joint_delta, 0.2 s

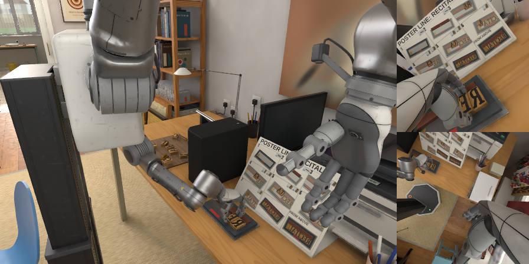R joints -4 145 -36 112 -39 63 163, 278 -503 527, -79 1 -61, 61 0 -79, 104, tips 9 -10 133, 25 112 135, 7 113 135, -11 113 131. L joints 8 2 -64 81 -33 -77 85, 450 -47 37, 6 2 -100, -98 -21 -6, 46, tips 13 -18 134, 26 -81 135, 7 -81 135, -11 -46 60. Torso joints 897. Base. Camera 30 -735 750, 34 85 -40, 93 -37 0

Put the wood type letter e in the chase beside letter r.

Rt500500500i500500500m500500500r500500500 L500500500497500502501486t500501500i500501500m500501500r500500500 B500500500
